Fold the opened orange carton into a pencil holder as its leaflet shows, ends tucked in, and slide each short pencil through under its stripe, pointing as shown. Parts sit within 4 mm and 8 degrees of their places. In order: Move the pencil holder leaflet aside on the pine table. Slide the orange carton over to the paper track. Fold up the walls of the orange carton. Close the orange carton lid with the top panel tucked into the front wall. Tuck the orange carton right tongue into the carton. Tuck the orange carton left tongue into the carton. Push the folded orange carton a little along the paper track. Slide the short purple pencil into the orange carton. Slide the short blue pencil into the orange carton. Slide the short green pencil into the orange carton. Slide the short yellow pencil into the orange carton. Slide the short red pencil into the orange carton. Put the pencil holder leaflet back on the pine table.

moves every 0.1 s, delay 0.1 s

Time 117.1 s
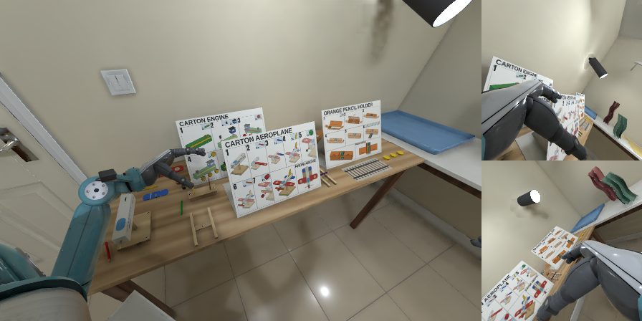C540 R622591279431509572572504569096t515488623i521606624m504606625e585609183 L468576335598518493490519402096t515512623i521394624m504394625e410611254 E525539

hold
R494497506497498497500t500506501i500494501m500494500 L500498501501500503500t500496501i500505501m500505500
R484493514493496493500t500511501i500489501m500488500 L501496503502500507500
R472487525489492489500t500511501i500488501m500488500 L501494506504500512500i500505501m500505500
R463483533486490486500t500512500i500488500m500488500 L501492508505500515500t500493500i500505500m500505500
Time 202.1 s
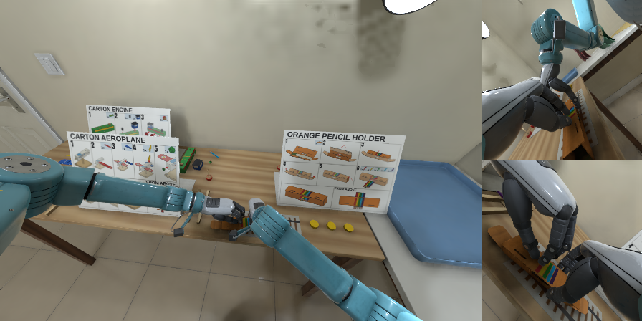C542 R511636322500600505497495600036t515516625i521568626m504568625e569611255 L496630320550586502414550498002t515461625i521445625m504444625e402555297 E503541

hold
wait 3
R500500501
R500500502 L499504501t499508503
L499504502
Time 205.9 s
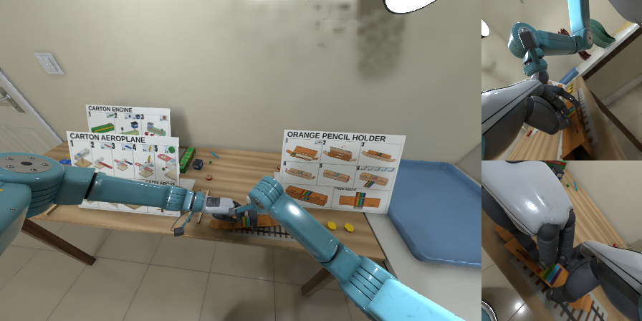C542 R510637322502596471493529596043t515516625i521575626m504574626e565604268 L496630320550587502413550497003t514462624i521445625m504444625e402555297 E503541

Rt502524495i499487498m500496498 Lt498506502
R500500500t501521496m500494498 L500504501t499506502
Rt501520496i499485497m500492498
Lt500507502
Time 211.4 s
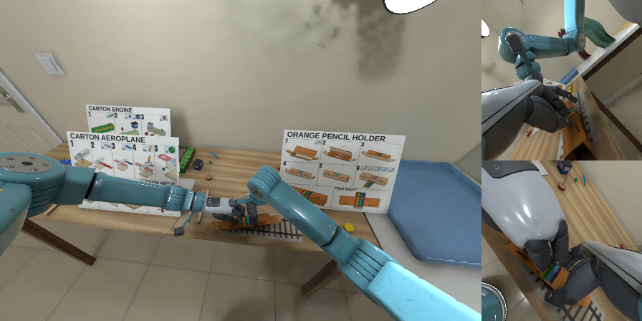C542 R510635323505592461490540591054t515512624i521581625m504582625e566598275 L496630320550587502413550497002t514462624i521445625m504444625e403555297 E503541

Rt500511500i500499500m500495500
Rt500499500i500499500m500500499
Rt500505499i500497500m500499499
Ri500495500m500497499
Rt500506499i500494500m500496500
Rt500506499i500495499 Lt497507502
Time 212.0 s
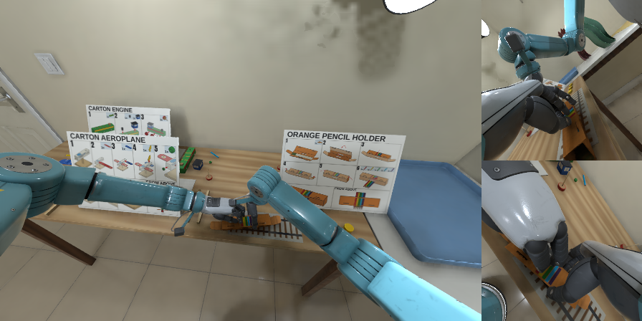C542 R510635323505592461490539591043t515518624i521576625m504577626e566598275 L496630320550587502413550497002t515461624i521445625m504444625e403555297 E503541

Ri500495499
hold
Lt498507502
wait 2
Rt500503500i500498500m500498500
Rt500501500i500500501m500500501
Rt500499500i500501500m500501500 Lt498508501
Rt500498500i500502500m500502500
Rt500497500m500503500
Rt500497500i500503500m500503500
Rt500495500i500505500m500504500
Ri500505500
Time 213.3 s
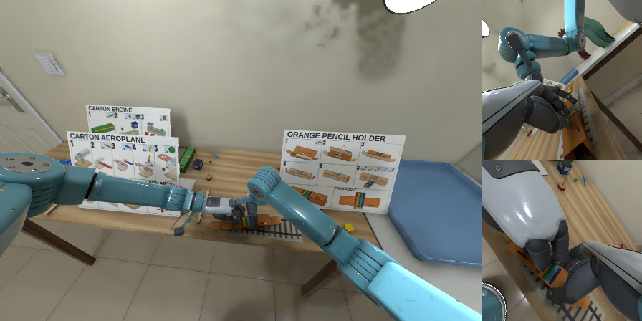C542 R510635323505592461490540591049t515515625i521579626m504580626e566598275 L496630320550587502413550497002t515462624i521445625m504444625e403555297 E503541

Ri500502500m500501499
hold
Ri500499500
Lt498507502
R500500500503500501500e505499500 L497501500
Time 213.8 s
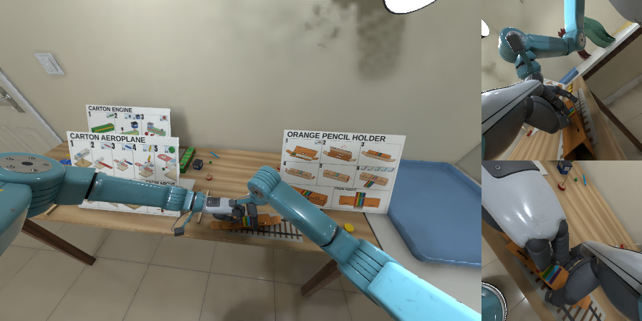C542 R510635323505592461490540591056t515511625i521583626m504582625e566598275 L496630320550587502413550497002t515462624i521445625m504444625e403555297 E503541

R499499500508501501500e513498499 L494497499
R498500499514502501500 L493495497503499499500
R496500497520502502500e516507488 L494496493509496498500
R494501496522501503500e514513481 L496498489514494497500t501498500
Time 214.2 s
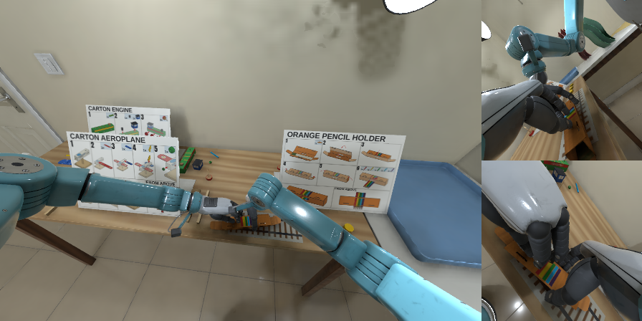C542 R509636323503597474491526596056t515511625i521583626m504582625e570598274 L494629319550586505414551498008t513467626i521445625m504444625e400555295 E503541

R495501496522500502500e510514479 L497499486518492496500t502495499
R496502497519500502500 L497501485520492496500t502494499
R496501498515500502500 L496501486519492496500t501496499
R497502498511500501500 L496501487518492496500
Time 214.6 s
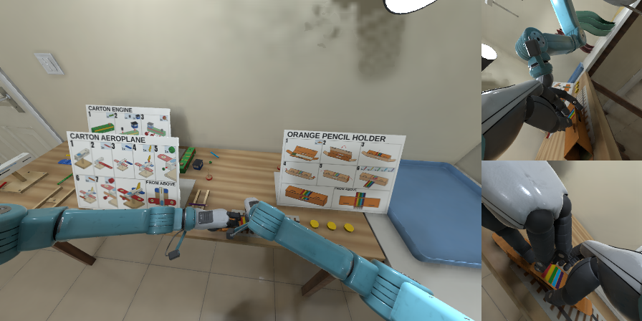C542 R507636323499600503491497600056t515511625i521583626m504582625e574604266 L493628315553579532417555502004t515463625i521445625m504444625e388570281 E503541

R499502498508500500500 L497502488518492496500
R499501499505500500500 L497503488518491497500
L498504489518491496500
R500501500501500500500 L499508492513494497500
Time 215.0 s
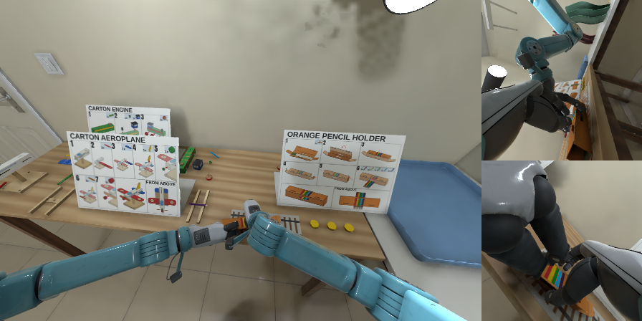C542 R507636322499599514491486599056t515511625i521583626m504582625e576605263 L492628311551565556419558507003t515462625i521445625m504444625e385589259 E503541

L501514497506497499500
L502511500
L501506500
hold
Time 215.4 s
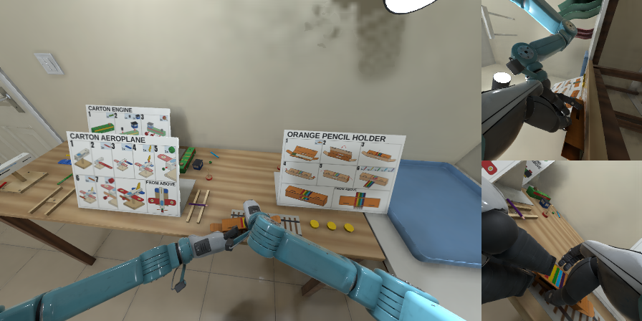C542 R507637322499599514491486599056t515511625i521583626m504582625e576605262 L492632310550559564419559509002t515462625i521445625m504444625e389597248 E503541

hold
hold
R500500498500499500500t500504500i500496500m500496500 Lt500504500i500496500m500496500
R500499496500497500500t500510500i500490500m500490500 L501500499t500510500i500490500m500490500
R501500496t500512500i500488500m500488500 L502501499t500512500i500488500m500488500
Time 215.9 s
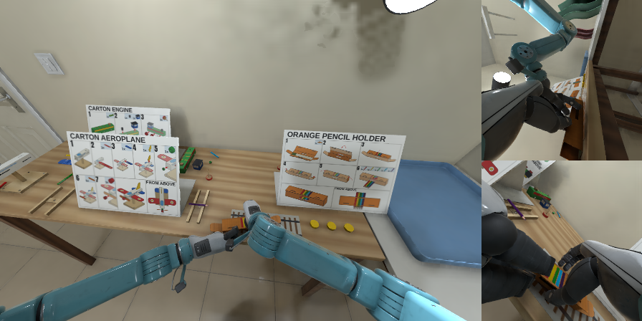C542 R507637322499599514490486598052t515513625i521581626m504580625e576605262 L492632310550559564420559509006t515464625i521443625m504443625e389597248 E503541

Rt500511500i500488500m500488500
R500500500t500510500i500494500m500495500 L501501500i500495500
Rt500498500i500497500 L501501499
Rt501508498i500494498m500498499 L501501499
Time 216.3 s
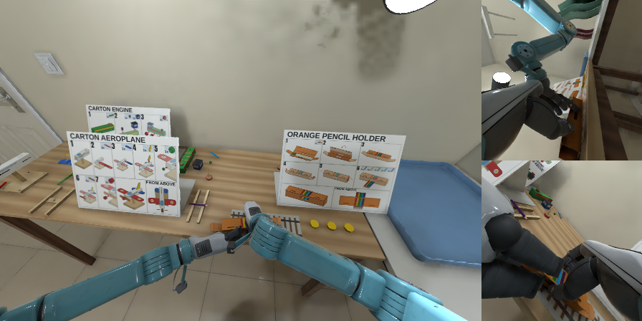C542 R507636321499599514488486598032t515523625i521570626m504570626e577605262 L493632309550559564420559509027t515474625i521432625m504432625e389598247 E503541

Rt502517495i499487496m500494498 L501501499
Rt502526492i499484495m500492497 L501501500
Ri499484495 L502501500
Rt502524493i500482495m500491497
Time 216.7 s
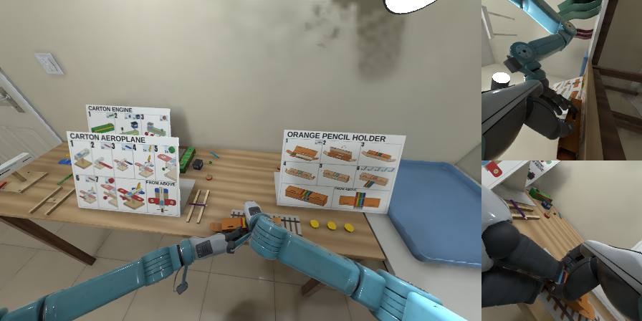C542 R507636321499599514488486598028t515526624i521568625m504569625e577605262 L493633309550559564420559509028t515474625i521432625m504432625e390598247 E503541

hold
hold
hold
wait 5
R500501498504500501500 L500501501
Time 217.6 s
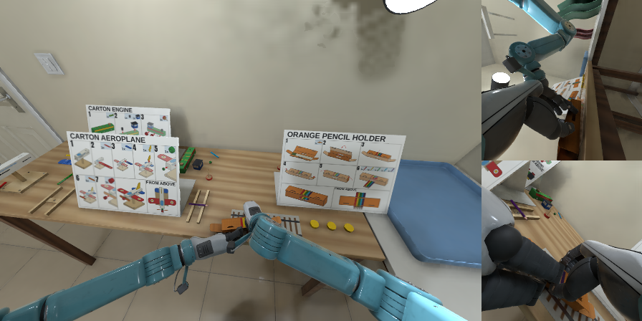C542 R507636321499599514488486598027t515526624i522568625m504569625e577605262 L493633309550559564420559509028t515474625i521432625m504432625e390598247 E503541

R500502497508500501500 L501502502
R500503496509500501500 L502502503
R500504497509500501500 L502501503
R501504498506500501500 L501500504
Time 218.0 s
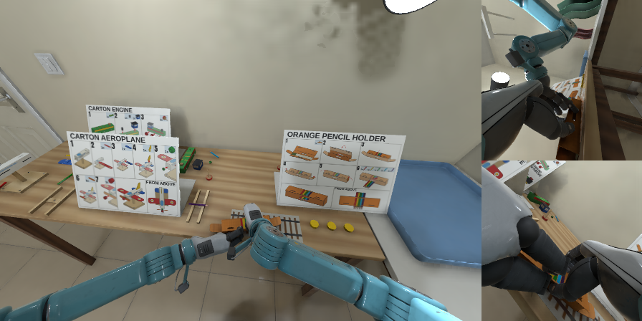C542 R507637320498597522488477597027t515526624i522568625m504569625e578607259 L494634310550559564419559509028t515474625i521432625m504432625e391599248 E503541

R501505498503500501500 L500500504
L500500503
L500500502
hold
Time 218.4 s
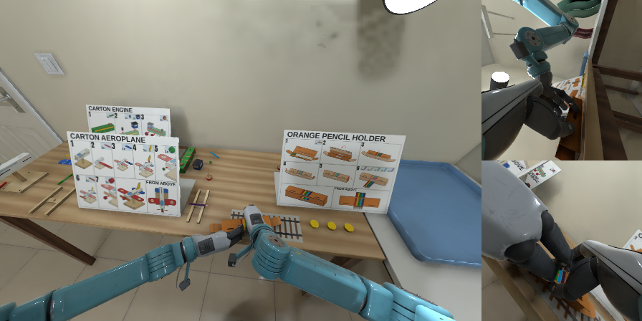C542 R507637320496596529489471595027t515526624i522568625m504569625e580607257 L494634311550559564420559509028t515474625i521432625m504432625e391599249 E503541

hold
Lt499501500
hold
hold
L500500501
hold
L500500502
hold
Lt498501499
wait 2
Lt497501500
L500500501
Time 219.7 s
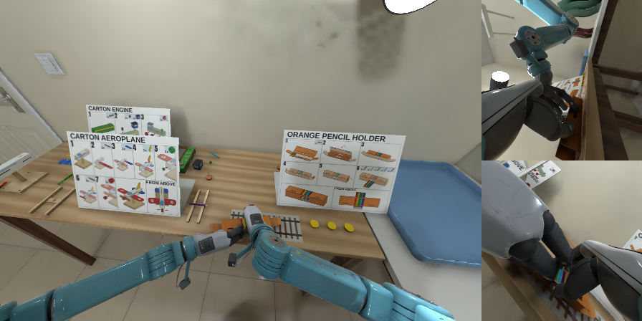C542 R507637320496596529489471595027t515526624i522568626m504569625e580607257 L494634312550559564420559508028t516475624i521432625m504432625e391598250 E503541

L500499502
Ri499481494m501490497 L500498503t496501501
L500497503501500500500
L499497502
L499496501
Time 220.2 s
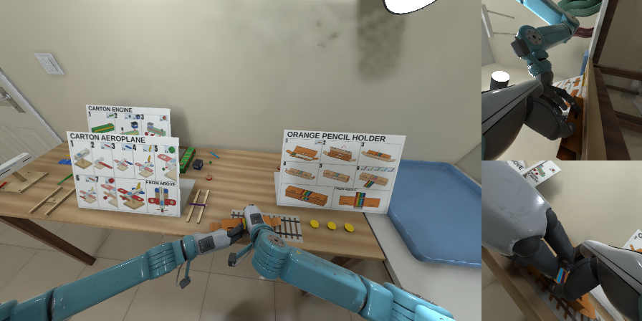C542 R507637321496596529489471595027t516527624i522569626m504569625e580607257 L494633312550559564420559509029t516476625i521432625m504432625e391598250 E503541

L500496501t495500500
L500496501t495499499
L500495501
L500495501t494498499
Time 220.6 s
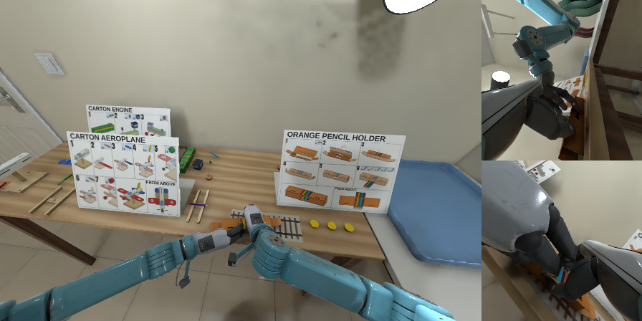C542 R507637321496596529489471595027t516527624i522569626m504569625e580607257 L494632312550559564420559509030t516477625i521432625m504432625e391598250 E503541

Rt502521494m500489496 L500495501t494497499
L500495501t494496499
hold
L500496501t494495499
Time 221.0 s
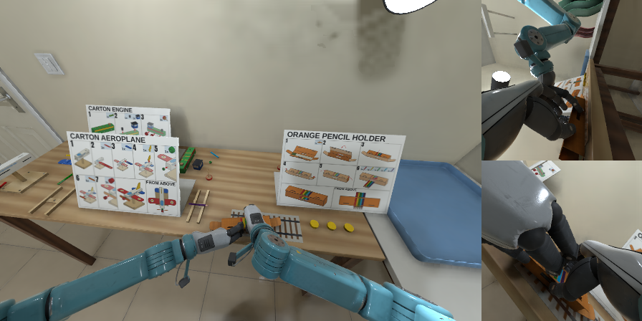C542 R507637321496596529489471595027t516527624i522569626m504569625e579607257 L494631312550559564420559508031t516477625i521432625m504432625e390598250 E503541

hold
Lt493494498
hold
Rt502525492i498477492m501488495 Lt493493498
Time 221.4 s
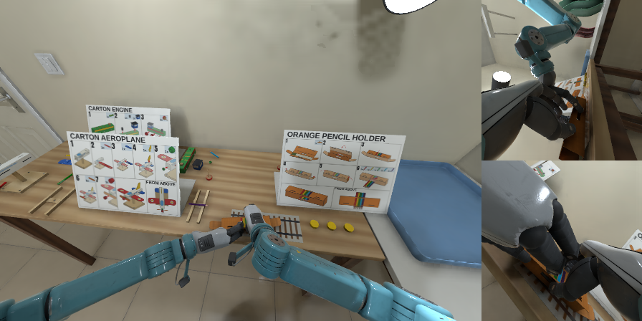C542 R507637321496596529489471595027t516527623i522569626m504569625e580607257 L494631312550558564420559509030t516477625i521432625m504432625e390598250 E503541

Rt501525491i498477492m501489496
Rt502522492i499480492m500492498 Lt503501501
R500503501t501520493i500484494 Lt505503501
Rt501519493i500486495m500494499 L500502498
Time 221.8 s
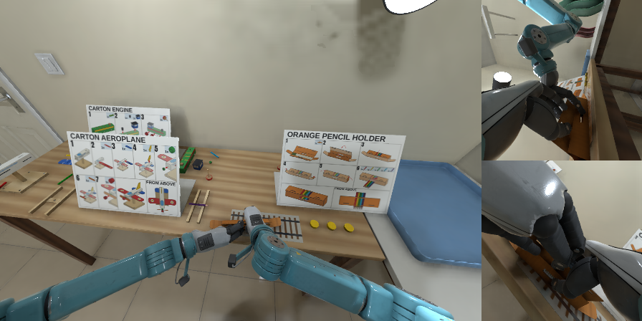C542 R507638320496596529489471595008t516534622i520557623m505559622e580608257 L494630313550558564420559509026t511472624i521431625m504431626e390597250 E503541

R501505501t501516494i500490497m500496499 Lt503502500
Rt501511497i501494499m500498500 L500501498
R501506502t500506499i501497500m500500501 L501500498t501501500m501502499
R501507502t499502500i500498500m500500501 L501499498
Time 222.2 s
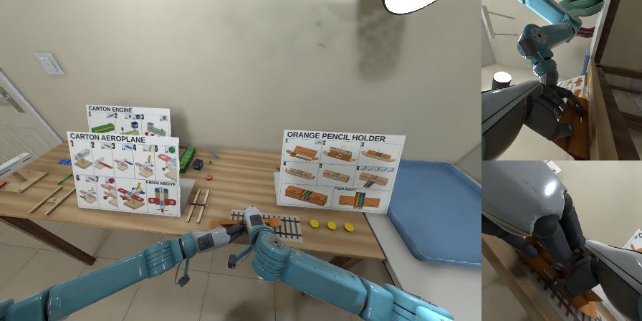C542 R507638320496596529489471595009t516534623i521558624m504559623e580608256 L494630313550558565420559509028t515474624i521431625m504431626e390598250 E503541

R500507502499500499500t499500500i500498499m500501500 L500499499
Rt499497501i500499499m500501500 L499499500
R501506501t500496501m500502501 L500499501m499499500
Rt500496501i500501500m500502501
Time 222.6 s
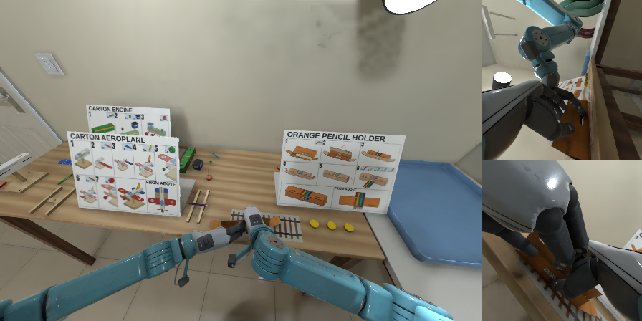C542 R507638320496596529489471595011t515533623i521559624m504560624e579608257 L494629312550558564420559509028t515475624i521431625m505432625e390597250 E503541

hold
Rt500499500i500502501
Ri500500501
Rt500501500i500499500
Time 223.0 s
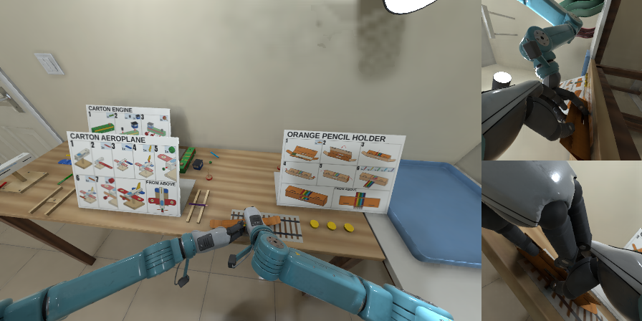C542 R507639320496596529489471595015t515531623i521561625m504562625e579608256 L494629312550558564420559509029t515475624i521431625m504432625e390597250 E503541

Rm500499500
R500502500500500500500i500499500 L499500500
R500499500t500499500i500501500m500500499 Lt499500501
R500497500501500500500m500501500 L497500498
R500497500503500500500t500498500i500502500m500503500 L496499496
R500498500503500500500t500498500i500502500 L494499494
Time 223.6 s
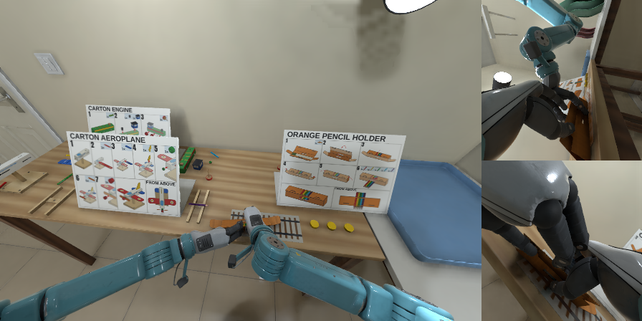C542 R507638320496595530489470595017t515530624i521562625m504562624e580608256 L493629311550558564420559509029t515475625i521431625m504431625e389597250 E503541

R500498501501500500500t500497500i500503500m500504500 L492498493
R500498502498500500500t500490500i500511500m500509500 L491498492t500500499
R500498503496500500500t500483500i500518499m500514500 L491498491
R499499503495500500500t500480500i500523499m500516501e498496509 L492498491
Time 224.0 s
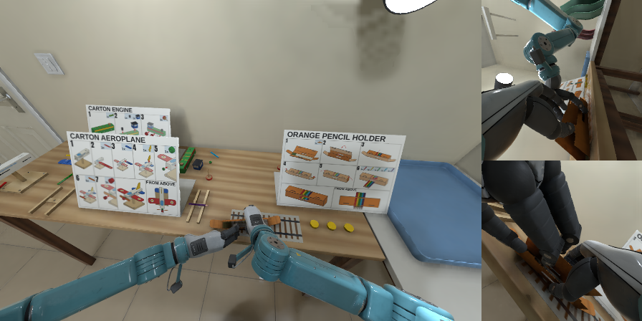C542 R507637321496595530489470595032t515523624i521570625m504569625e580608256 L490628308550558564419559509028t515475625i521431625m504431625e387595247 E503541

R499500503494500499500t500488500i500513499 L494498492
R500500503493500499500t500497500i500503500 L496499496
R500500503493500499500i500497501m500502500 L499500498
R500500503493500499500
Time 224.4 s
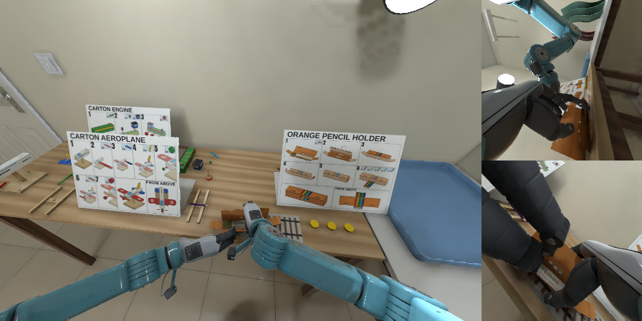C542 R507637322497598521488478597060t515509624i521586625m504583626e579606260 L488627306550558564420559509029t515475624i521431625m504431625e384594244 E503541

R500501503494500499500
R499501502496500500500
R500500501498500500500
hold
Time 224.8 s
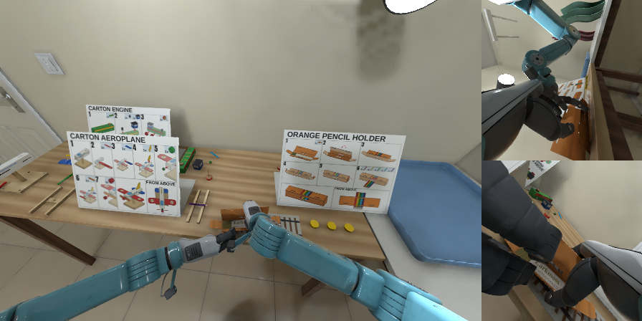C542 R506638322498599514488486598058t515510624i521584626m504583625e577605262 L488628306550558564420559509029t515475624i521431625m504431625e384594243 E503541

hold
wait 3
L500500499
hold
hold
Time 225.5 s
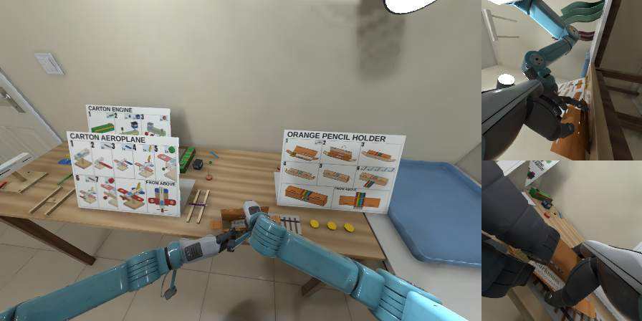C542 R507637322498599514488486598058t515510624i521584626m504583625e577605262 L488627306550558564420559509029t515475624i521431625m504431625e384594243 E503541

hold
R501498498495503499500t500498501i500502500m500502500 L501498506496504504500t500496500i500505500m500504500
R501496496491505499500 L501497511492508507500
R501493498490503499500t500499500 L499497515491509509500i500505500m500504500
R502491501493501500500 L499498513491509509500t500497500i500505500m500505500
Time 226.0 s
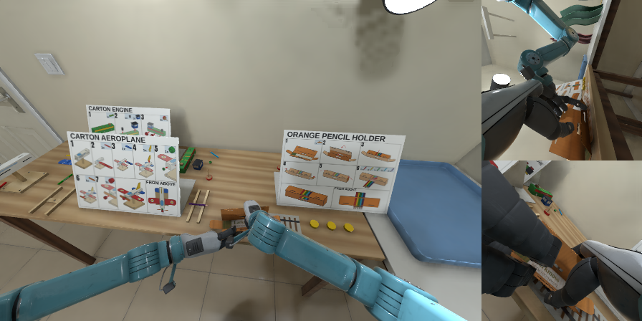C542 R507637321499600508492492599061t515508625i521585626m504585625e575605263 L488627307550564558417555511023t515472624i521435625m504434625e382589253 E503541

R503490502495500500500 L501498512491509509500t500497500i500505500
R504491505499500500500 L502500514490508507500t500497500i500505500m500505500
R505493510507500500500 L507505519488505504500t500497500i500506500m500505500
R507497513513500501500 L512508521487503502500t500497500i500504500m500505500
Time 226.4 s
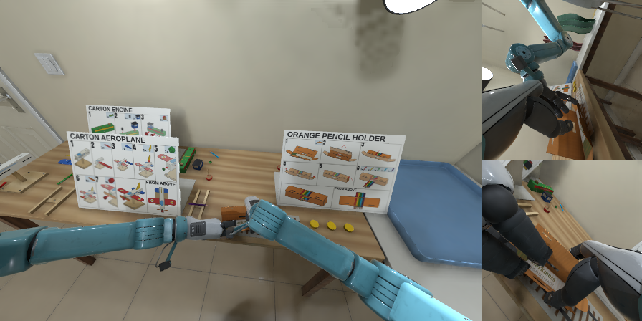C542 R508633322500600501492499600061t515509624i521585626m504585625e574604266 L489627312548576543413547514014t515469624i521441626m504439625e383572274 E503541

R506502510515500501500 L514509519488501500500t500496500
R503504507513500501500e510502493 L512508516490500500500t500496500
R501503504508500501500 L507506509494500500500t500496500
R501501502 L504502505497500500500t500499500i500502500
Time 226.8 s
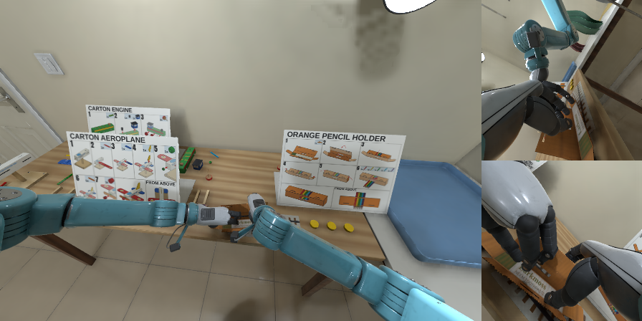C542 R510633327499598519493481598061t515509624i521585626m504585625e578604263 L493631319548583529413548508006t515465624i521444626m504444625e393565287 E503541

R501501501501500500500 Lt501495498i500505498m500503499
L501500500t500500501i500500499m501500500
Lt500496499i500502499m500501500
Lt501493498i500503499m500502499
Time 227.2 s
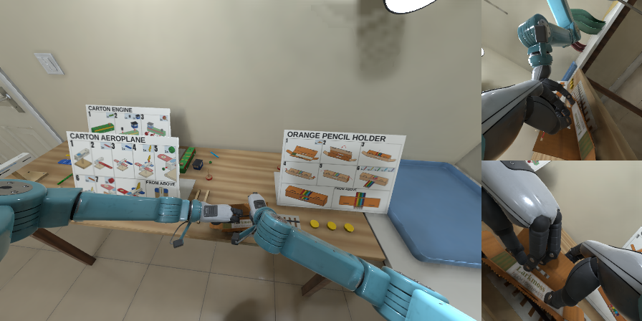C542 R511633328498597522493478597061t515509624i521585626m504585625e579604263 L494631321548584526413548507000t516461623i521448624m504446625e395564289 E503541

Lt500500501i500498501m500499500
Lt500502501
Rt500502500i500499500m500498500 L500501500m500498501
Rt500508500i500493500m500493500 L502506500t500501500
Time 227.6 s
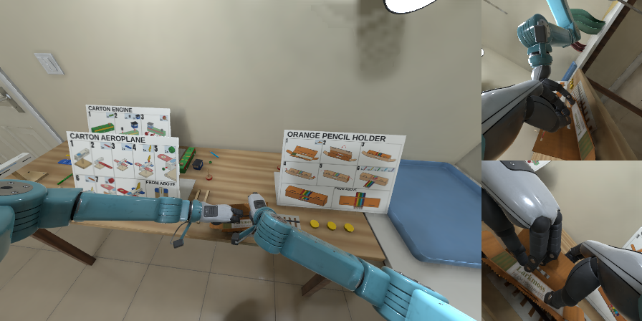C542 R510633328498597522493478597061t515509624i521585626m504585625e579604263 L495632321548584526413548507000t515461624i521446625m504445625e395564289 E503541

R500501499t500513500i500489500m500488500 L504512500
Rt500512500i500488500m500488500 L505514500
Rt500510500i500488500m500488500 L503512500
Rt500509500i500487500m500488500 L501510501
